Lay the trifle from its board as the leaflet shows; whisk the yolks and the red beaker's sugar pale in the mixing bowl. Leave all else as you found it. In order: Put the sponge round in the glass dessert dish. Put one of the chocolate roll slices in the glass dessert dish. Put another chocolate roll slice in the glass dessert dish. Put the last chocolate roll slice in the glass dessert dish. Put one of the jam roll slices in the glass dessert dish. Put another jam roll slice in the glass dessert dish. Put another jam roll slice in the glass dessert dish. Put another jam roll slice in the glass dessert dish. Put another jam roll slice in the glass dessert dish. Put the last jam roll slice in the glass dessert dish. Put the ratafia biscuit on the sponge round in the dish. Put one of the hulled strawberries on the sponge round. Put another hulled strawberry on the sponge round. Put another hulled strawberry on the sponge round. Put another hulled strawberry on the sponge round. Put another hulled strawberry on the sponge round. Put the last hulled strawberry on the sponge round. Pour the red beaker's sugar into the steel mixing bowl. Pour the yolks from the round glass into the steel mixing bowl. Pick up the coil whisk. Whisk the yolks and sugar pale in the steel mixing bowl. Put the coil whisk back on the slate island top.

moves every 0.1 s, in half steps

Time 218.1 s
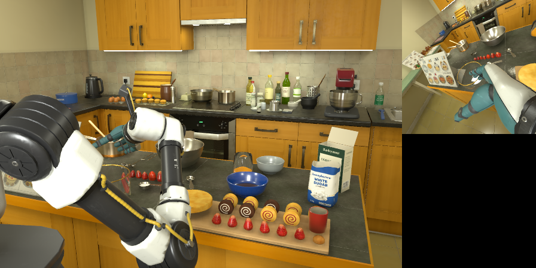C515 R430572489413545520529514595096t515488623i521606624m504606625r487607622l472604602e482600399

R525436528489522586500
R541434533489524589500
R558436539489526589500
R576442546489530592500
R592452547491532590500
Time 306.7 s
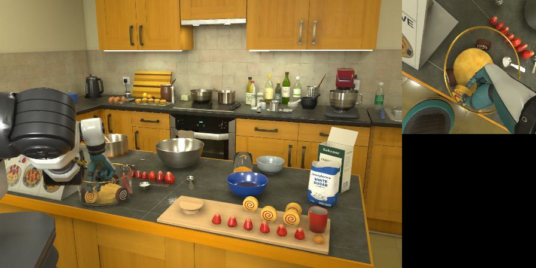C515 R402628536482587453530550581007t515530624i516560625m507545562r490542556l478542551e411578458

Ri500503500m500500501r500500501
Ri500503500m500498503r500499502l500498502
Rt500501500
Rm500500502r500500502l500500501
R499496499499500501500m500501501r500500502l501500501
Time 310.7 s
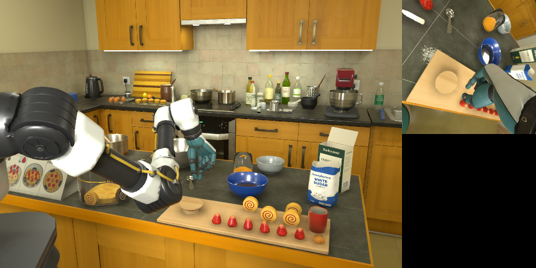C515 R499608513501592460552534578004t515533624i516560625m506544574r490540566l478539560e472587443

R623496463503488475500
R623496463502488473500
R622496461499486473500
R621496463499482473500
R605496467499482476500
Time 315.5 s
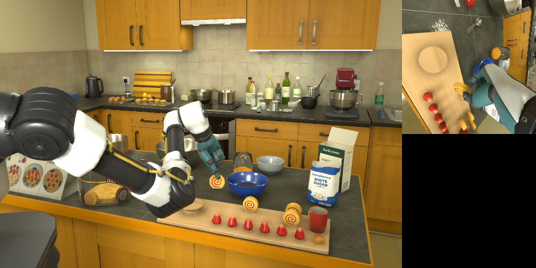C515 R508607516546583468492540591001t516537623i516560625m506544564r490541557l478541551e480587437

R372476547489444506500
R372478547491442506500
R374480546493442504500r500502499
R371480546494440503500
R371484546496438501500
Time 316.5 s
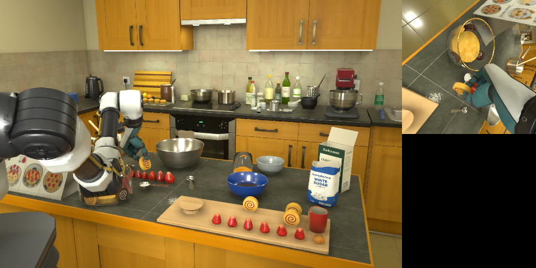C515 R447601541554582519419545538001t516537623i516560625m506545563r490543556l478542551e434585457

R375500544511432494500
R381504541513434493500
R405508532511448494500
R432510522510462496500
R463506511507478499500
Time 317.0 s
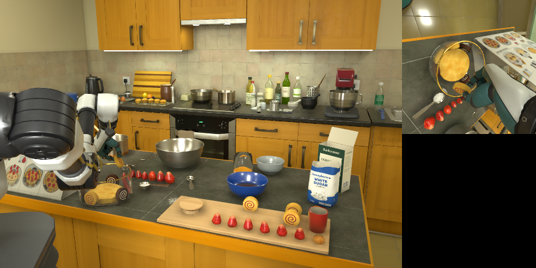C515 R420603552541576550412547499001t516537623i516560625m506545563r490543556l478542551e420582458

R484502501503492500500t501507498
hold
R500496497
hold
R507518499
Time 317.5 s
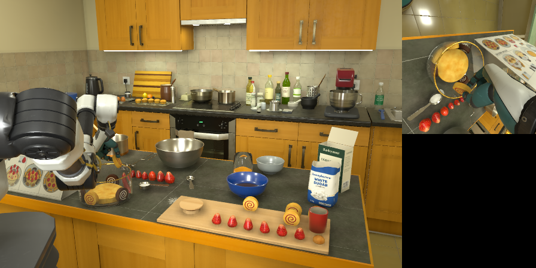C515 R419603552539576553412547496001t516536623i516560625m506545563r490543556l478542551e419581458

R520556500
R528584500
R528586503
R521574502
R510556499
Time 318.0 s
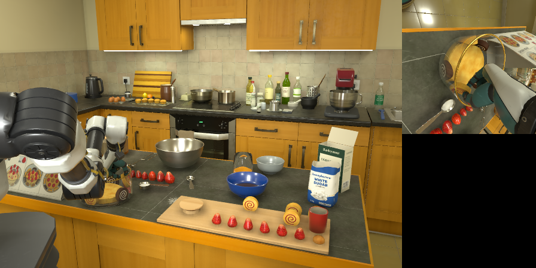C515 R425622553539576552412547496001t516536623i516560625m506545563r490543556l478542551e424587455

R497536497
R494524497
R497514497
hold
hold
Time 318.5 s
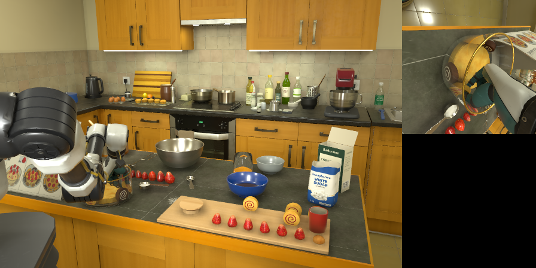C515 R425628553539576553412547496001t516536623i516560625m506545563r490543556l478542551e424588454

hold
R497496497t500505499i501493498
Rt500502499i500498499
Rt500499500i500501500
Rt500497500i500503500
hold
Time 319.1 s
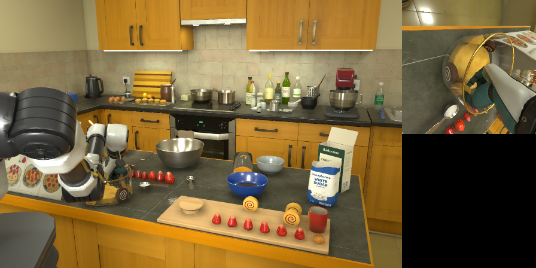C515 R425628553539576553412547496003t515535624i516562625m506545563r490543556l478542551e424588454

hold
hold
Rt500497500m500498503r500498504l500499503
Ri500501500m500499504r500499503
R497494497501500493500t500497501m500497505r500497504l501497504
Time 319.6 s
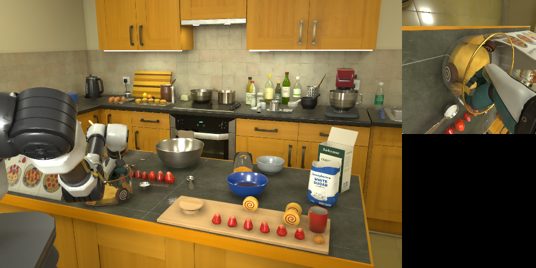C515 R425628553539576553412547496008t515531624i516564625m506544565r490542558l478541553e424588454

R496490499502500484500t500498501m500500507r500499505l501499504
R496490499503500480500r500500504
R497488500503500480500t500499500i500501501r500500504l500500503
Ri499501501m500500502
Rm500500502r500500502l500500502
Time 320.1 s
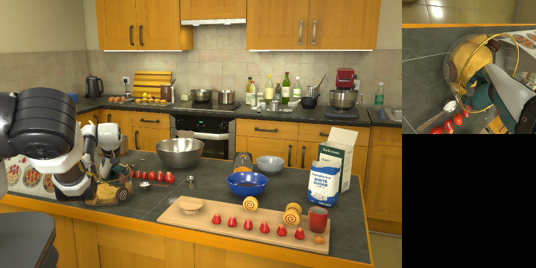C515 R425627554548569554419559497011t515529624i516566626m507543572r490541564l478539558e420587454

R500496497501500499500r500500502
hold
hold
R499494499t500502500i500496499
R501494499t500506499i501492498m500500499r500500499l501500499
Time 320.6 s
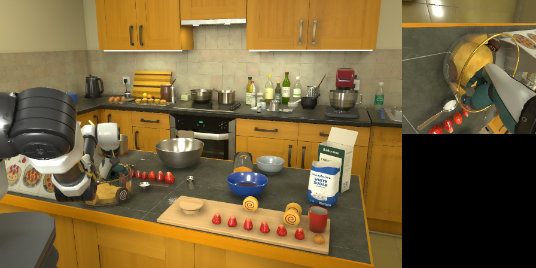C515 R425627554549569554419559498010t515529624i515565626m507543574r490541566l478539559e419587454

R504494499t501510497i502489497m500500497r500500497l501500497
R504490499t501510497i502490497
R500472497t500497501i500504501m500500502r500500501l500500502
R496448496500502500500t499498501i499503501m500500502r500500501l500500502
R500420489499510501500t499495502i499505502m500500503r500500502l500500503
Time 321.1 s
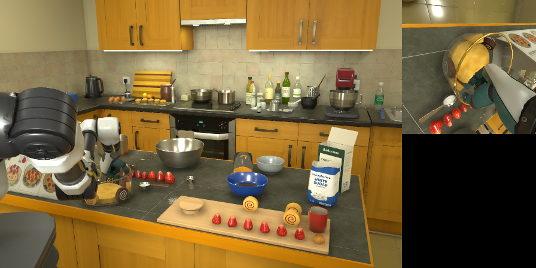C515 R426622554549569554419559498001t515535623i516559624m507543573r490540565l479539559e420587454

R514404483499522504500t500501500i499500500m499500500l500500501
R554428475497540508500t500499501i500501501m499500501
R595464468494556511500t500503500i500499500m500501500
R619488464496564513500t500499501i500501501
R623492463497566511500
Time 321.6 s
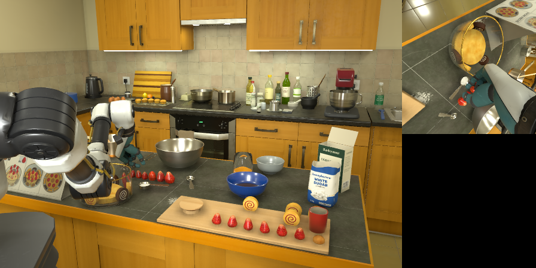C515 R443608547559574532419553526001t515535624i516560625m506544574r490540566l479539560e428586456

R623494463500566511500
R621492463501564510500t500499500
R619492464504564510500
R622492464506564509500
R626494463508564509500
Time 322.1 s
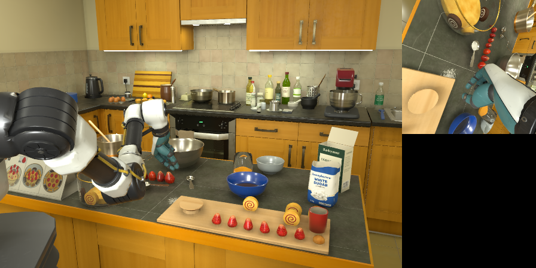C515 R477608536560580495446545571004t515533624i516561626m507544574r490540566l479539560e449588453

R625494461508562509500
R625492461510562507500
R625492461513562507500
R623492460514562506500
R625492459516560504500
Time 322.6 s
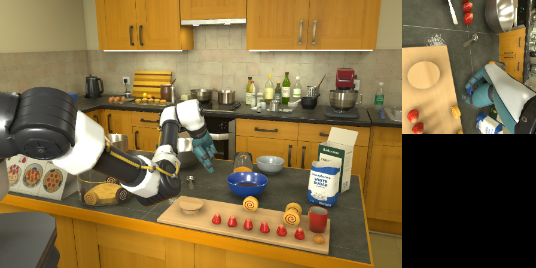C515 R506607527547585476484535592004t515533624i516561626m507544574r490540566l479539560e471585446

R625494459518560504500
R619494461520556503500
R596494467516546502500
R568492475513532502500
R534494486507516501500
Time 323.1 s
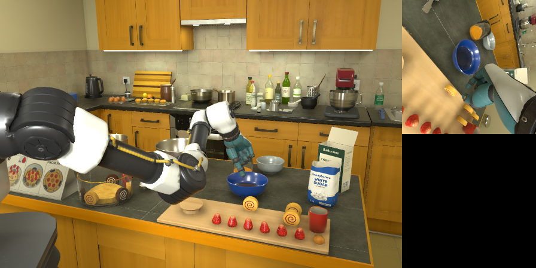C515 R534607519531590471526521594004t515533624i516561626m507544574r490540566l479539560e486579439

hold
hold
R497496497500500497500
R497496497
hold
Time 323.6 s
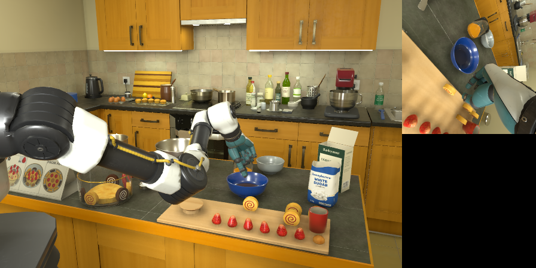C515 R534607519532590471527521594004t515533624i516561626m507544574r490540566l479539560e487578438

hold
B501497497
B504487488
B507474477
B509463468
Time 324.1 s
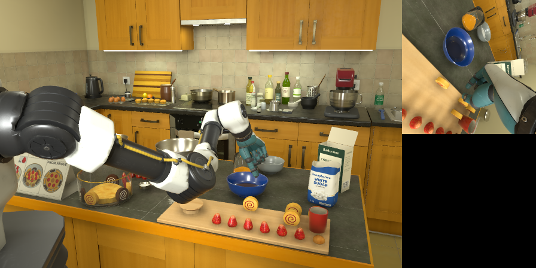C515 R543606515531590470530520593004t515533624i516561626m507544574r490540566l479539560e494578437

B510457462
B510457462
B509462467
B507472476
B504486487
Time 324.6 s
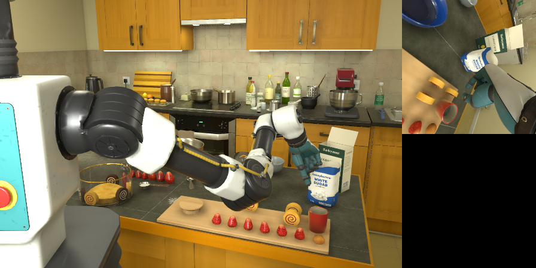C515 R583608502526590466542521588004t515533624i516561626m507544574r490540566l479539560e520579430

hold
hold
hold
hold
hold
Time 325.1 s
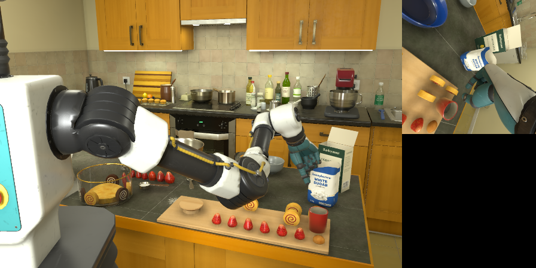C515 R581607502526590466542521588004t515533624i516561626m507544574r490540566l479539560e521579430

hold
hold
hold
hold
hold
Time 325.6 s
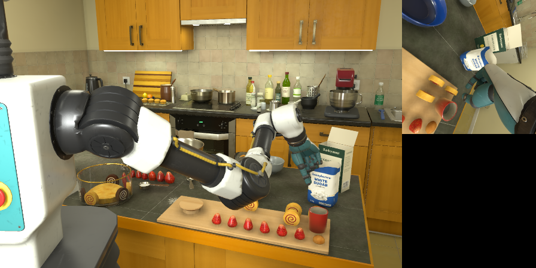C515 R582607502526590466542521588004t515533624i516561626m507544574r490540566l479539560e521579430

R504516496t500498500i500502500
R511534492500498500500t500490500i499510500
R513544490
R513544490500498500500
R511544492500498500500
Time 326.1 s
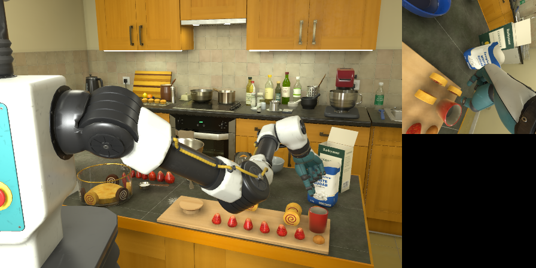C515 R585616501526590466541521589018t515524624i515570626m507544574r490540566l479539560e521580429

R511542492501496499500
R513542490
R513540490
R510532493
R507522496
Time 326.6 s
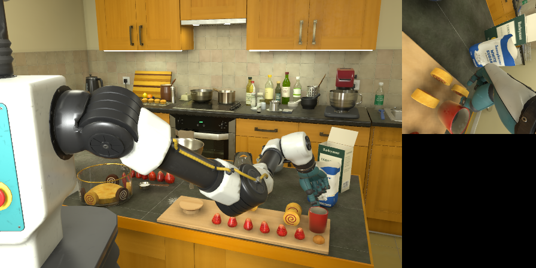C515 R588626499527590467540521589019t515523624i515570626m507544574r490540566l479539560e520582429

R503510497500500500500
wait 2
R497496497
hold
Rt500506500i500494500
hold
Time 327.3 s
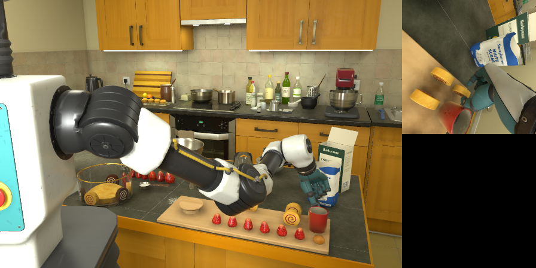C515 R589628499527590467540521589015t515526625i515568626m507544574r490540566l479539560e519582429

Rt500506500i500494500
Rt500505500i501494500
Rt500504500i501494500
Rt500504500i501494500
Rt500505500i500494500
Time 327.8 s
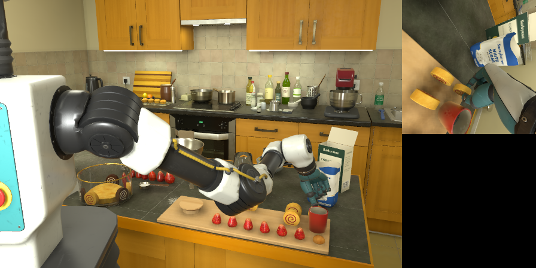C515 R589628499527590467540521589005t515532625i516560626m507544574r490540566l479539560e519582429

Rt500504499i500495499
Rt501508497i501492497m500499498r500500498l500500498
Rt501512496i502488495m500500497r500500497l501500497
R493486499i502489496m500500497
R486466500t501512496i502488496m500500497r500500497l501501497
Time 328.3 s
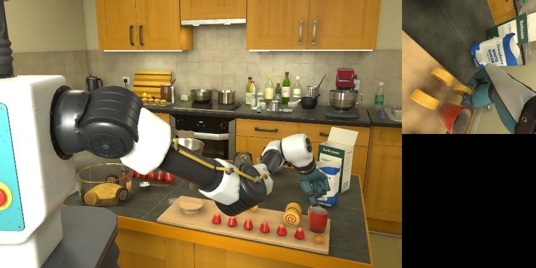C515 R589628499527590467540521589002t515534624i516558625m507544572r490540563l479539557e519582429

R469442508m500500497r500500497
R443424516497498503500t501511497m500500497l500500498
R418424528494494506500m500500497r500500497l500500498
R398436539490492507500
R384456544489492508500m500500497r500501497l500501498
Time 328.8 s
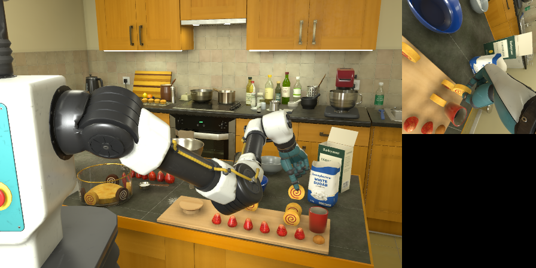C515 R571611505526590464535526590001t515535624i516558625m507544567r490540559l479540553e517582431

R377466548489490508500
R375474547487488507500m500500497l500501498
R377476546489488506500m500500497r499501499
R375478544490488504500
R374480543490488504500
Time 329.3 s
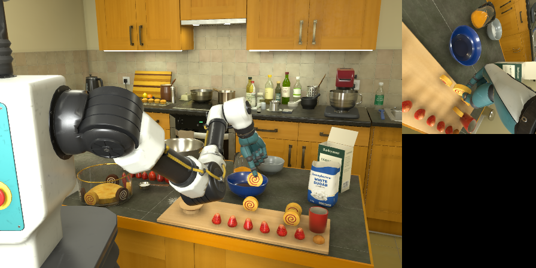C515 R543606516525587459526535590001t515535624i516558625m507544563r490542557l478541551e499586447

R374482540490486504500m500501499r500501499
R374482540491486503500
R372482539491484503500
R371482537493484501500
R371484534492484500500
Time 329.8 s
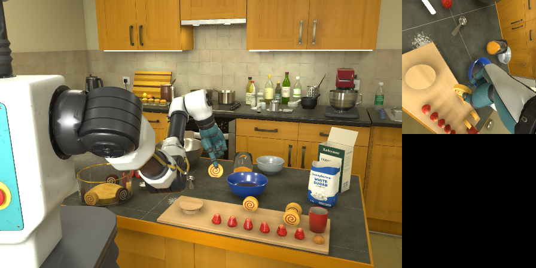C515 R511602526529585456513542590002t515535624i516558625m507545562r490542556l478541551e476584458

R372486533493484499500
R370488530493484499500
R370490527494484497500
R370494524496482496500
R371498523497482494500
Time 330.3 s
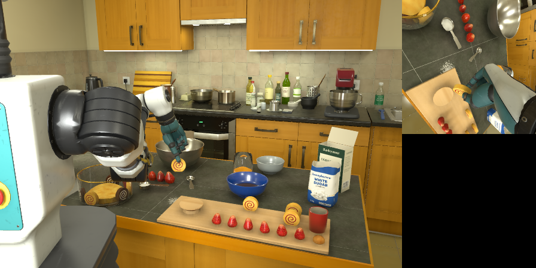C515 R479600534538581456501547588002t515535624i516558625m507545562r490542556l478541551e452578463

R385506517497484497500
R412514513500488497500
R446516505
R476508501500498500500
hold
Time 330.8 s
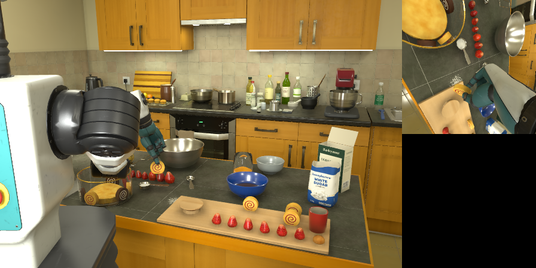C515 R460603537543580458495548587002t515535624i516558625m507545562r490542556l478541551e440575463

hold
hold
B500501501
B500509510
B500523525
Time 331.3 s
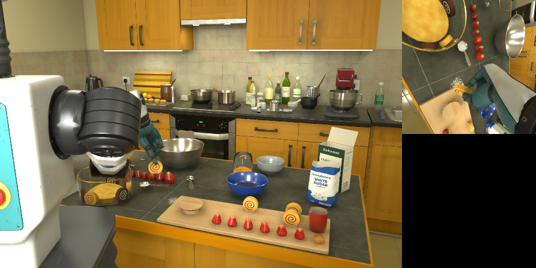C515 R456604538543580459492548587002t515535624i516558625m507545562r490542556l478541551e438575463

B500537539
B500543546
B500542546
B500532535
B500518519
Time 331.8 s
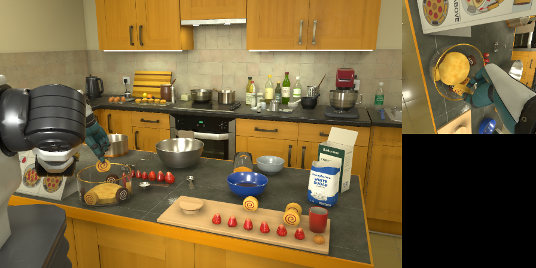C515 R409603542550580466480549585002t515535624i516558625m507545562r490542556l478541551e406575465

hold
hold
R508500500500500500500
hold
R482494496
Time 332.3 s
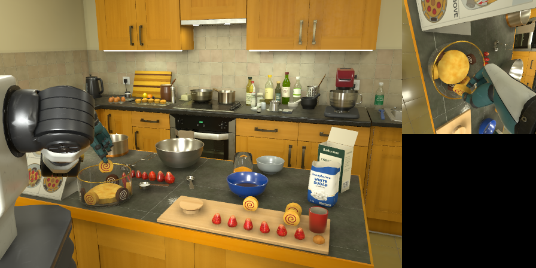C515 R413604542550580466480548585002t515535624i516558625m507545562r490542556l478541551e405575465

hold
hold
hold
hold
hold
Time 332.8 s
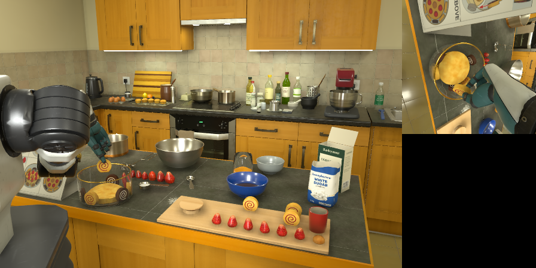C515 R412603542550580466480548585002t515535624i516558625m507545562r490542556l478541551e405575465

R502536484
R504574470
R507594465
R507582470
R504566482
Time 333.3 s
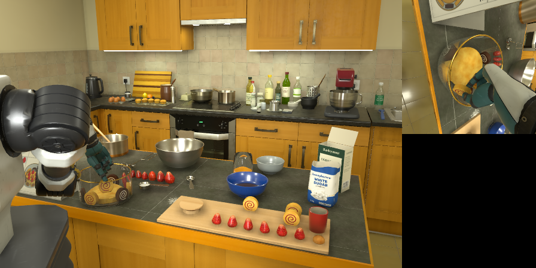C515 R413622536550580466480548585002t515535624i516558625m507545562r490542556l478541551e406586457

R503548492
R499530499
R499520499
R497510497
hold
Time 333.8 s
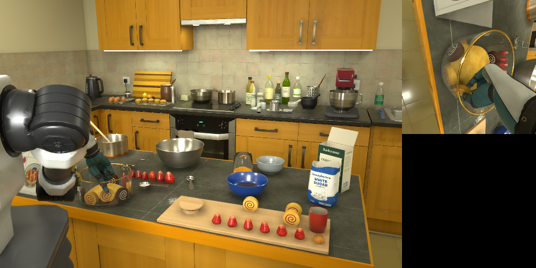C515 R414628536550580466480549585002t515535624i516558625m507545562r490542556l478541551e407588456

hold
hold
Rt500508498i501492497
Rt500503499i500497499
Rt500499500i500501500
Rt500497500i499503500
